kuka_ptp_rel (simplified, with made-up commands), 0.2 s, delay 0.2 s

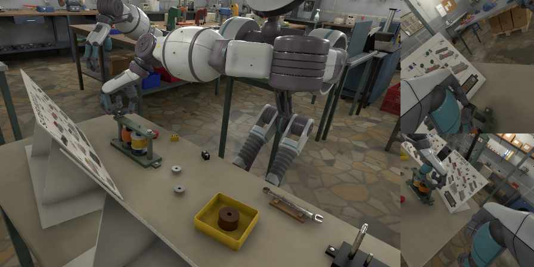R joints 11 79 47 115 92 -79 -1, 573 -532 202, 0 0 -100, 94 35 0, 44, tips 21 26 153, 30 90 155, 6 90 154. L joints 133 14 -97 102 66 -64 62, 692 -226 114, 0 2 -100, -82 57 1, 0, tips 24 -44 132, 27 -72 136, 9 -56 78. Torso joints 348. Base. Camera 1152 532 514, -67 -57 -47, -67 74 7

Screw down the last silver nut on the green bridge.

R: PTP_REL {A1 0.00, A2 0.12, A3 -0.07, A4 -0.04, A5 0.03, A6 0.07, A7 0.04}
L: PTP_REL {A1 -1.99, A2 0.48, A3 1.99, A4 -2.84, A5 8.80, A6 2.50, A7 -19.22}
